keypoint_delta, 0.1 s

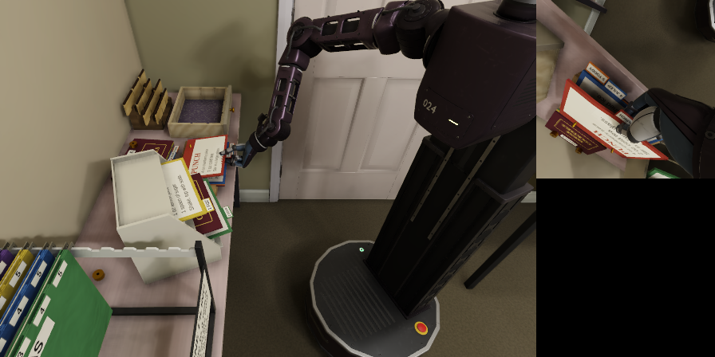R -124 653 759, -100 10 0, 10 99 -2, 0, tips 13 34 104, 20 44 105, 6 44 104, -8 36 47, -18 35 43. Base. Camera 1466, 2 70 71, 100 -3 0

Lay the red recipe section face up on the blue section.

R496484500503533500509532500t501505498i499498499m500498499r500499500l501499501
